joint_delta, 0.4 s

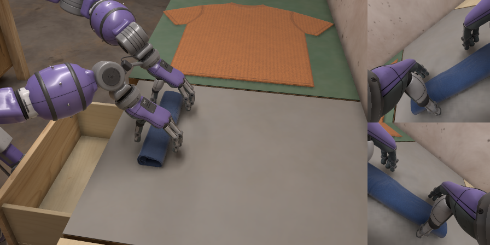R joints 79 19 -58 69 28 -66 44, 660 -88 858, 1 0 -100, 100 0 1, 90, tips 15 -6 124, 21 99 125, 4 99 125, -12 100 122. L joints 88 20 -73 67 35 -61 53, 665 76 857, 1 0 -100, -100 0 -1, 90, tips 15 6 124, 21 -99 125, 4 -99 125, -13 -100 122. Torso joints 446. Base. Camera 851 -809 1508, -13 77 -62, 99 17 1

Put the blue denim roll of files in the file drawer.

R485491496470487532500501t500500500i499500500m500500500r500500500 L483487498468486529499501t500501500i500500500m500500500r500500500
